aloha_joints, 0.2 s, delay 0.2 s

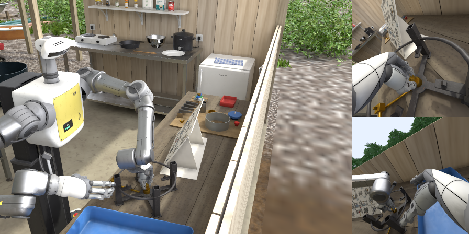R joints -36 74 27 122 -61 31 -156, 430 -357 251, 20 84 -50, 97 -23 0, 104, tips 9 -10 133, 25 112 135, 7 113 135, -11 113 131. L joints 101 0 -104 62 -84 97 -25, 528 -117 61, 0 0 -100, -21 -98 0, 11, tips 16 -37 134, 25 -66 135, 7 -61 135, -11 -47 60. Torso joints 729. Base. Camera 868 -1107 933, -19 87 -45, 97 22 3
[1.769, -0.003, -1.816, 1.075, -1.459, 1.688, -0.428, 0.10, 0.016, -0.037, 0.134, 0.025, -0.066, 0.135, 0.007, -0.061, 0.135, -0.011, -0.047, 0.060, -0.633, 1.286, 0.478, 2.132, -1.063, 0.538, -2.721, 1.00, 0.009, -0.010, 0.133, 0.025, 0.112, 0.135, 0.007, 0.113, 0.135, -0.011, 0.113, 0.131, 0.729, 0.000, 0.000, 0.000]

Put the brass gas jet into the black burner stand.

[1.839, 0.128, -1.825, 1.476, -1.832, 1.390, -0.846, 0.00, 0.013, -0.057, 0.127, 0.023, -0.051, 0.130, 0.007, -0.060, 0.134, -0.011, -0.047, 0.060, -0.628, 1.284, 0.470, 2.127, -1.063, 0.539, -2.725, 1.00, 0.009, -0.010, 0.133, 0.025, 0.112, 0.135, 0.007, 0.113, 0.135, -0.011, 0.113, 0.131, 0.730, 0.000, 0.000, 0.000]
